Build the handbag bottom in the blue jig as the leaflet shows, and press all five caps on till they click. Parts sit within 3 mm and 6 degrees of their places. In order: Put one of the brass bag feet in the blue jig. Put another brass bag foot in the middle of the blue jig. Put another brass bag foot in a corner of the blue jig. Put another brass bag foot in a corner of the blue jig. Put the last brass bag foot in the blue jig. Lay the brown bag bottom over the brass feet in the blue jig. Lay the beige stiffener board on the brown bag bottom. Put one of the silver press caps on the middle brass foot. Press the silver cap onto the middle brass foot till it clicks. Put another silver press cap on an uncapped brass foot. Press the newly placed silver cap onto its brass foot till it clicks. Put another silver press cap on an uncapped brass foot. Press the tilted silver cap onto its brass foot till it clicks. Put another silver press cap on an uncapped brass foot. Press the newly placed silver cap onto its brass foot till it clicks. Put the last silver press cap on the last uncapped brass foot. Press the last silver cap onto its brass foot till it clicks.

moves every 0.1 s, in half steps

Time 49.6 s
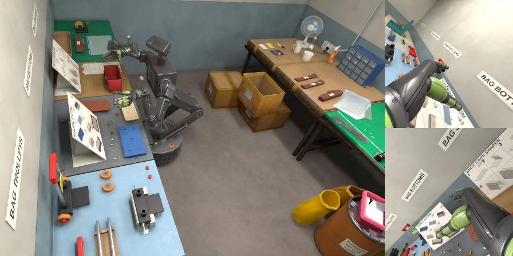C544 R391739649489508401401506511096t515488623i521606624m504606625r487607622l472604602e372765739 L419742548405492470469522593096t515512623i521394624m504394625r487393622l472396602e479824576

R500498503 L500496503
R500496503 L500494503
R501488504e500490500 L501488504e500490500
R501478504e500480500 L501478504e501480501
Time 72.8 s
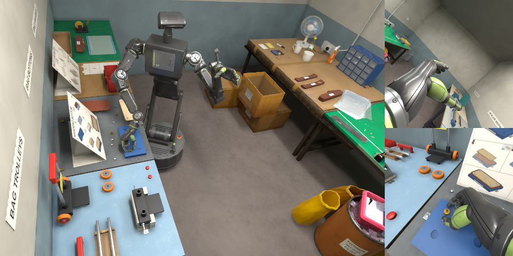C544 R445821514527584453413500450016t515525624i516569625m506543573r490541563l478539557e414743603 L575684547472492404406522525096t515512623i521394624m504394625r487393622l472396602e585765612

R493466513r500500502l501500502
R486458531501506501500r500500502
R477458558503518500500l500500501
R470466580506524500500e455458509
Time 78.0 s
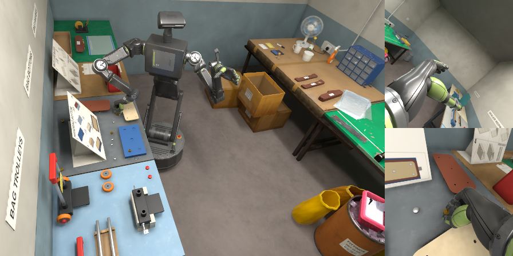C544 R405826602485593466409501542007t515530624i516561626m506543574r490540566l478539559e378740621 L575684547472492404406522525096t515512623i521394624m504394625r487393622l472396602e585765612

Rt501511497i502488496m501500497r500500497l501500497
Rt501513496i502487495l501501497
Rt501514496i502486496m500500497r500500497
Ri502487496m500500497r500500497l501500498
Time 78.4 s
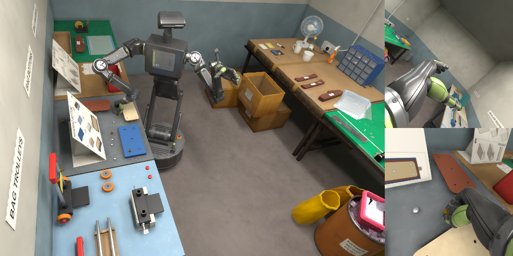C544 R405826602485593466409501542005t515532624i516559625m506543570r490541562l479540556e378740621 L575684547472492404406522525096t515512623i521394624m504394625r487393622l472396602e585765612

Rm500500497l500500498
Rm500500497r500500497l500500498
Rt502512497i502488496m500500497r500500497l500500498
R500488500t501510497i501490496m500500497l500501498
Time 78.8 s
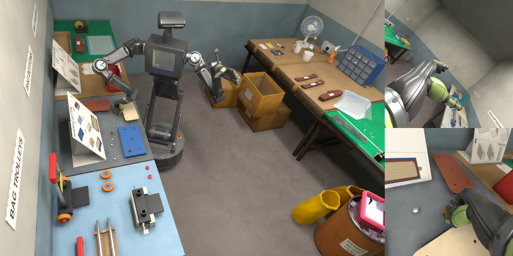C544 R405826602485593466409501542005t515532624i516559625m507543567r490540559l479540554e378740621 L575684547472492404406522525096t515512623i521394624m504394625r487393622l472396602e585765612

R501470496t502509497i501491497m500500497r500501497l500501498
R512460479501492499500i501492497l500501498
R529460456500480500500t502510497i502490497m500501498
R541468437500474500500t502513496i502488496r499501499l500501499
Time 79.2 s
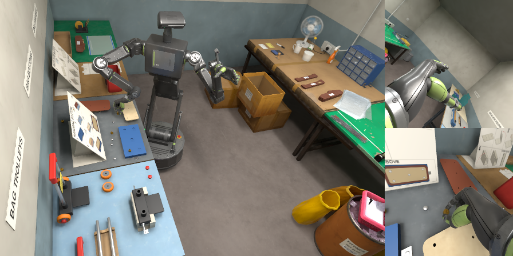C544 R409818595488593466406501533005t515532624i516560625m507544564r490541557l478541551e379735619 L575684547472492404406522525096t515512623i521394624m504394625r487393622l472396602e585765612

R547478423500472500500i501487495
R549484417499470499500t501513496i501487495m500501499r499501499
R552486417497468500500r500501499
R551486418499468501500
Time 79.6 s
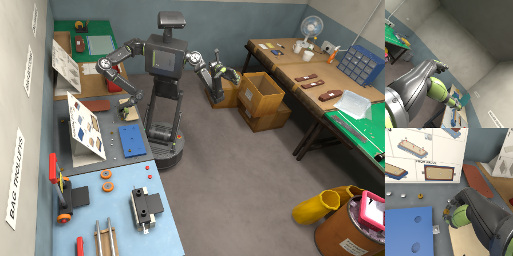C544 R421815577496593464401500511006t515532624i516559625m507545563r490542556l478542551e387732612 L575684546472492404406522525096t515512623i521394624m504394625r487393622l472396602e585765612

R551486418500468500500
R552486417499468499500
R551486416499468499500
R549488417499468499500e546484478
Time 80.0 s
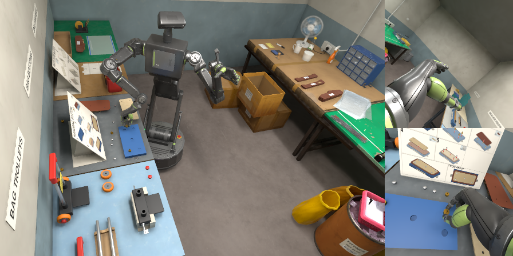C544 R432812558505593464401500487006t515532624i516559625m507545563r490543556l478542551e397729607 L575684547472492404406522525096t515512623i521394624m504394625r487393622l472396602e585765612

R549488417497470500500e546490481
R545494424499472501500
R537508436499474499500e527526492
R525524457499480499500e517542497
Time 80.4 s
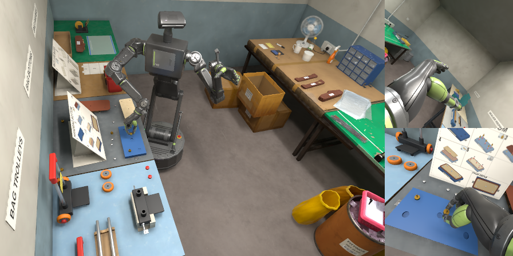C544 R442813542512593465405500467006t515532624i516559625m507545563r490543556l478542551e405730603 L575684546472492404406522525096t515512623i521394624m504394625r487393622l472396602e585765612

R511530483e511538500
R501526499
hold
hold
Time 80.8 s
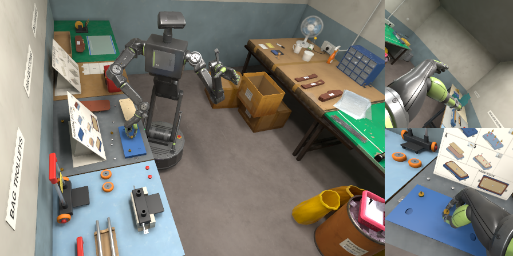C544 R443817541513593465406500465006t515532624i516559625m507545563r490543556l478542551e407735603 L575684547472492404406522525096t515512623i521394624m504394625r487393622l472396602e585765612

hold
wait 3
R497508500
R496516499501502499500t502514496i502487496
R497516500
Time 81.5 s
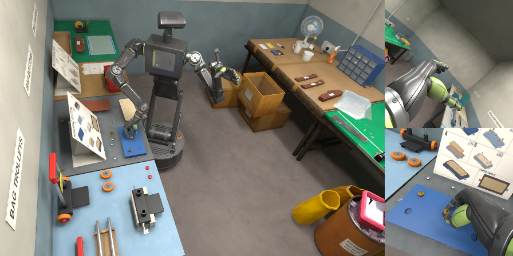C544 R443819540513593465406500466006t515532624i516559625m507545563r490543556l478542551e407736603 L575684547472492404406522525096t515512623i521394624m504394625r487393622l472396602e585765612

R500510500
R500506503
hold
Rt502512497
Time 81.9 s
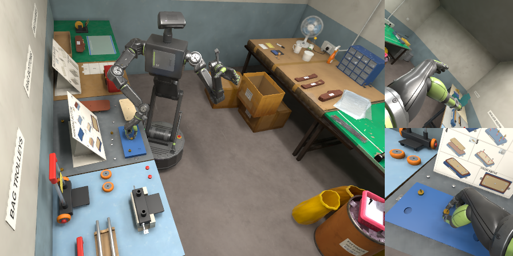C544 R443821540513593465406501466005t515532624i516560625m507545563r490543556l478542551e408738603 L575684547472492404406522525096t515512623i521394624m504394625r487393622l472396602e585765612

hold
Ri502488496
Rt502511497i502489496
Rt502509497i502491497
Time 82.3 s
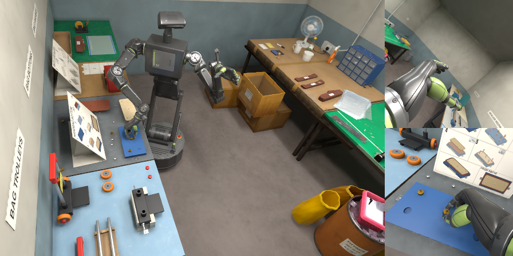C544 R443821540513593466406501466006t515532624i516559625m507545563r490543556l478542551e408738603 L575684547472492404406522525096t515512623i521394624m504394625r487393622l472396602e585765612

hold
Rt501506498i501494498
Rt500502500i500498500
Rt500499500i500501500
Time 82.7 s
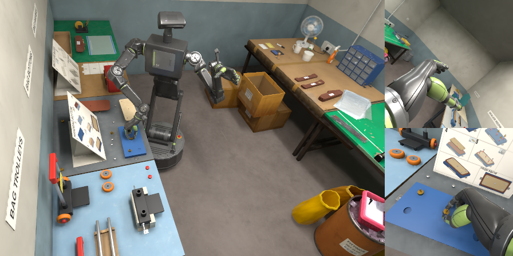C544 R443821540513593466406501466006t516531624i516560625m507545563r490543556l478542551e408738603 L575684547472492404406522525096t515512623i521394624m504394625r487393622l472396602e585765612

R499498501t500497500i499503500
Rt500495500i499505500
Rt500493500i499509500m500499505r500500503l500498504
Ri499510500m500499504r500499504l500499503
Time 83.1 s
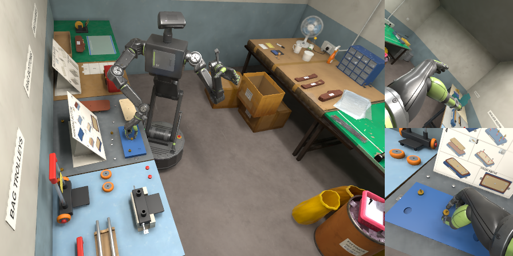C544 R443821540513593466406501466013t516526624i516564625m507545563r490542556l478541552e408738603 L575684547472492404406522525096t515512623i521394624m504394625r487393622l472396602e585765612

Ri499509500m500499508r500498507l501498506
Rt499500500i499506500r500499504
R499498501m500500506r500500504l500500503
Rt500502500m500500502r500500502l500500502
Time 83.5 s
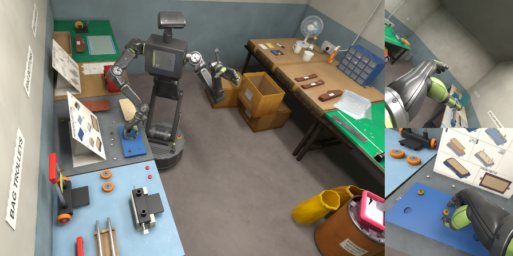C544 R443821540513593466406501466019t515524624i515572625m507544571r490541563l479539557e408738603 L575684547472492404406522525096t515512623i521394624m504394625r487393622l472396602e585765612

Rt500504500i500497500m500500503r500499503l500500502
R497494503t500508499i501492499m500500499r500499500l501500499
R495476509t500506499i501493499m500500497r500500497l501501497
R486460514t500506499i501493499r500500497
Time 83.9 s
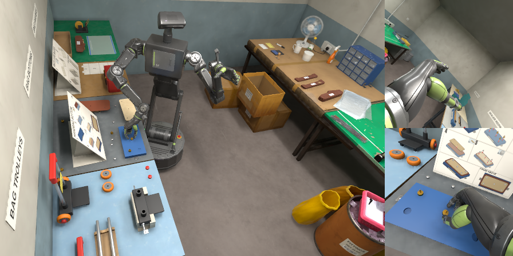C544 R442819541513593466406500466010t515530624i515567625m507544572r490540564l479540557e407736603 L575684546472492404406522525096t515512623i521394624m504394625r487393622l472396602e585765612

R464454529493502499500t500495501i500502501m499500502r500500502l500500502
R437458545487506496500m499499503r500499503l500500502
R419472555486506495500i499504501r500500502
R409486560484506496500m500500502r500500502l500500501
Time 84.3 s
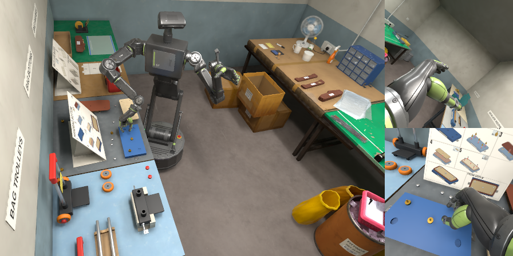C544 R431811549514590458405500469015t515526624i515568625m506543573r490540565l479540558e392730609 L575684547472492404406522526096t515512623i521394624m504394625r487393622l472396602e585765612

R409494560484508496500
R411498558484508496500
R416508550484508496500l500499501
R429518540486506495500
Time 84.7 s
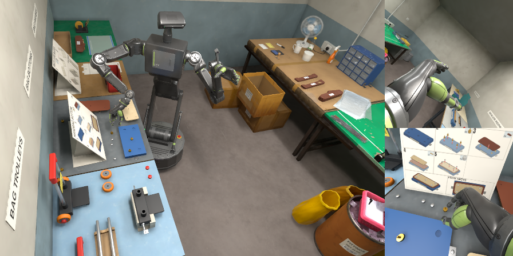C544 R412811560514584447403499474016t515525625i515569626m506543574r490540566l478540559e375730621 L575684547472492404406522526096t515512623i521394624m504394625r487393622l472396602e585765612

R457528519491504497500
R484530502
R499520496500500500500
hold
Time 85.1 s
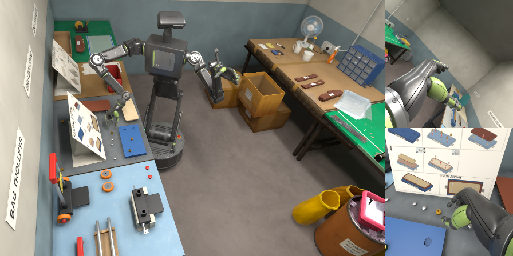C544 R406816562514581444403500476016t515525625i515569626m506543574r490540566l478539560e372733624 L575684546472492404406522525096t515512623i521394624m504394625r487393622l472396602e585765612

hold
R500498503
hold
hold
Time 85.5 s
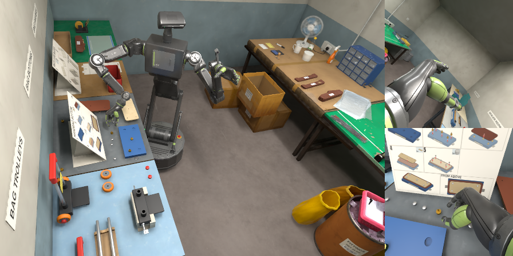C544 R406817562514581444403500476016t515525625i515569626m506543574r490540566l478539560e372733624 L575684547472492404406522525096t515512623i521394624m504394625r487393622l472396602e585765612

hold
R500510489e511502488
R499522475
R501530467
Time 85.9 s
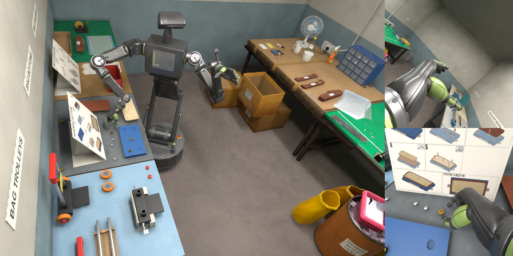C544 R406820558514582444403500476016t515525625i515569626m506543574r490540566l478539560e374734622 L575684547472492404406522525096t515512623i521394624m504394625r487393622l472396602e585765612

R502532472
R504528479
R501520487
R500510494
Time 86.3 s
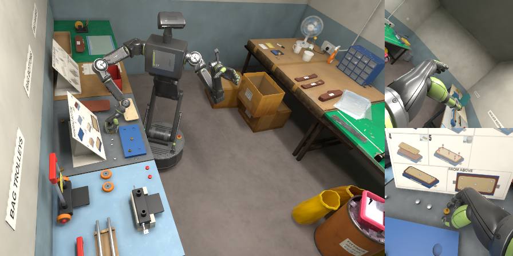C544 R407826553514582444403500476016t515525625i515569626m506543574r490540566l478539560e378739620 L575684546472492404406522525096t515512623i521394624m504394625r487393622l472396602e585765612

hold
hold
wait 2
Rt500506500i500494500
hold
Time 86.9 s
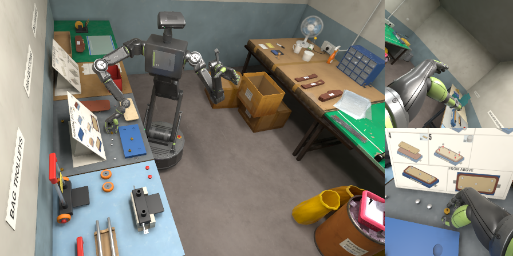C544 R407826553514582444403500476013t515527625i515567626m506543574r490540566l478539560e379739619 L575684547472492404406522525096t515512623i521394624m504394625r487393622l472396602e585765612

Ri500494500
Rt500501500i500498500
Rt501505499i501494499m500500499r500500499l501500499
Rt500503500i500497500m500501500l501500500
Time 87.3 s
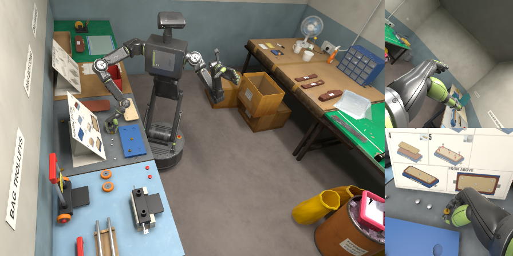C544 R407826553514582444403500476006t515531624i516562626m506543574r490540566l479539559e379739619 L575684547472492404406522525096t515512623i521394624m504394625r487393622l472396602e585765612

Rt500505499i501494499l500500499
Rt501509497i502490497m500500497r500500497l500501498
Rt501512496i502487495l501500497
Rt501509497i501491497r500500497l501501497
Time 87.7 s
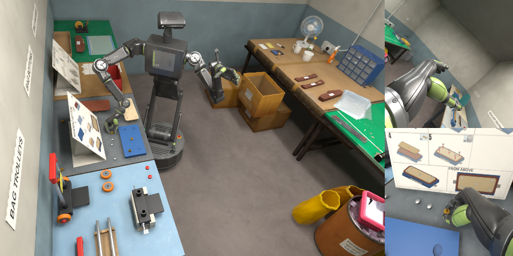C544 R407826553514582444403500476005t515532624i516560625m506544571r490540563l479539557e379739619 L575684547472492404406522525096t515512623i521394624m504394625r487393622l472396602e585765612

Rt501512497i501489497m500500497r500500497
Rt501514496i502487496m500500497r500500497l500500498
Rm500500497r500500497l500500498
Rt501512497i502487496m500500497r500500497l500500498
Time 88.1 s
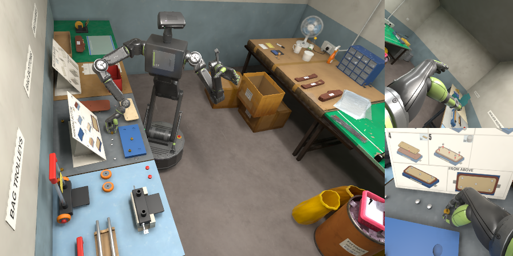C544 R407826553514582444403500476004t515533624i516560626m506544568r490540560l479540554e379739619 L575684547472492404406522525096t515512623i521394624m504394625r487393622l472396602e585765612

Rt501509498i501490497m500500497l500501498
R501488501t501506498i501493498m500500497r500501498l500501498
R503468500t501505499i501495499m500501498
R518454490499498499500t501504499i501497499m500501500r499502500l500500501
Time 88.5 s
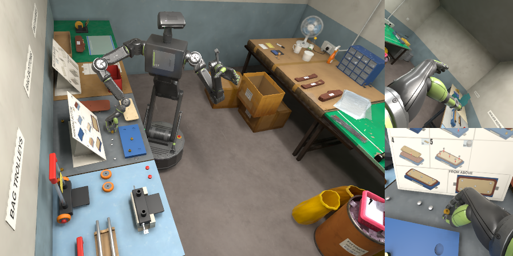C544 R407822553514581444403500476006t515532624i516561626m506544565r491541558l479541552e378737620 L575684546472492404406522525096t515512623i521394624m504394625r487393622l472396602e585765612

R542452474500492500500t501503499m500500502r499501502
R564458459500484500500i500497499m500499504r500500503l500499503
R578468450500480500500i500498499m500499504r500500503e547484462
R584480447500480500500t500506499i500495499l501499502
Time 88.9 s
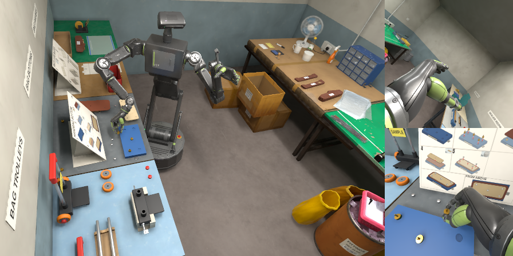C544 R422814544521582446406500465006t515532624i516561626m506543569r490541561l478540555e384733614 L575684547472492404406522525096t515512623i521394624m504394625r487393622l472396602e585765612

R584482447500480500500t501510497i501490497m500500499r500501500l501500500
R584486450500482500500t501514496i502486495m500500497r500501498l501501498
R582488449499484499500t501512497i502487496
R584490447499486499500t501510497i502489496m500500497r500501497l500501498
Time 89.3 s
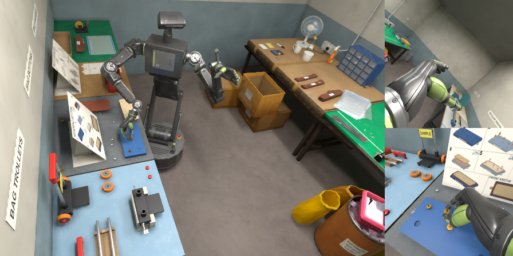C544 R441812532528582449412500453004t515533624i516560625m507544567r490542559l479541554e397733607 L575684547472492404406522525096t515512623i521394624m504394625r487393622l472396602e585765612

R584490447500486500500i502490497m500500497l500500498
R580498452500484500500t501508498i501492498r500501497l500500498
R567512459500484500500m500501498l500501498
R546524472499488499500t501507498i501492498l500501499
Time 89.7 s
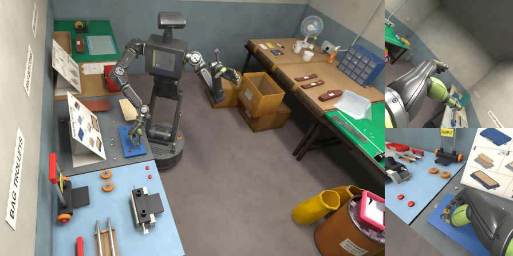C544 R458813521533582453418500443005t515532624i515561626m507544564r490543556l478541551e411737602 L575684546472492404406522525096t515512623i521394624m504394625r487393622l472396602e585765612

R521530487t501506499i501494498m500501500r499500500
R504524499t501504499i501495498m500500502r500499502l500499502
R499510504t500503499i500496499m500499503r500499503
R497500503499500501500i500497499m500499504r500499503l501499503
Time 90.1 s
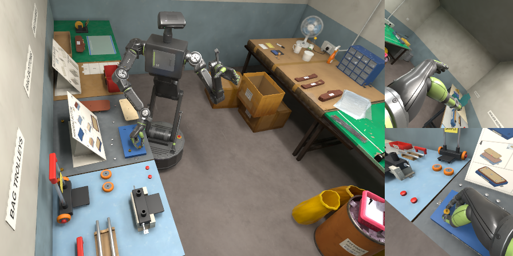C544 R460818520534581453418500442006t515532624i515561626m507544566r490542559l478541553e415741602 L575684547472492404406522525096t515512623i521394624m504394625r487393622l472396602e585765612

Rt501507498i501494498r500499502
Rt501508498i501492498m500500501r499500500l501500500
Rt501511497i502489497m500501498r500501498
Rt501514496i502486496m500500497l500501498
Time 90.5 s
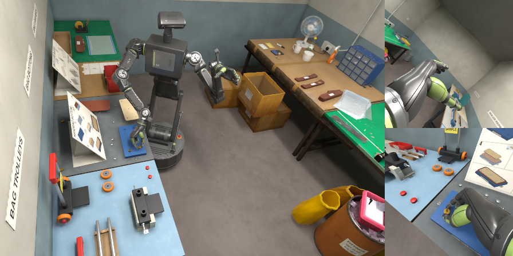C544 R460818520533582453419500442005t515532624i516560626m507544566r490542559l479541553e416741602 L575684547472492404406522525096t515512623i521394624m504394625r487393622l472396602e585765612

Rm500500497r500501498
Rt501511497i502489496m500501498r500501498l500501498
Rt501508498i501492497m500501498
Rt501505499i501495498m500501500r500500499
